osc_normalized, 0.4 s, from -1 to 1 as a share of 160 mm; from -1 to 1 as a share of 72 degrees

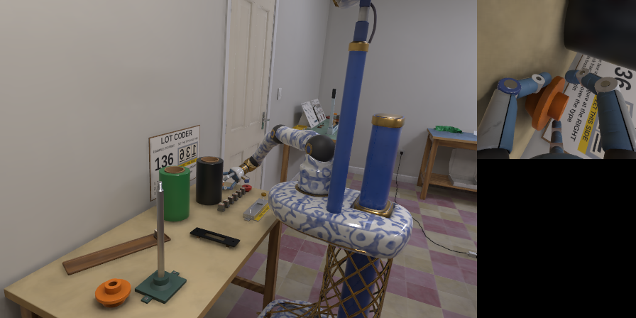R 620 -139 35, 36 84 -42, 45 24 86, 71, tips 0 -17 146, 20 11 146, -79 46 142. Base. Camera -294 1186 651, 50 -82 -28, -84 -53 6

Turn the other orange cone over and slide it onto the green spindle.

[0.000, 0.000, 0.000, 0.000, 0.000, 0.000, 0.19, 0.000, 0.000, 0.000, 0.000, 0.000, 0.000, 0.133, -0.081, 0.054, 0.000, 0.000, 0.000]
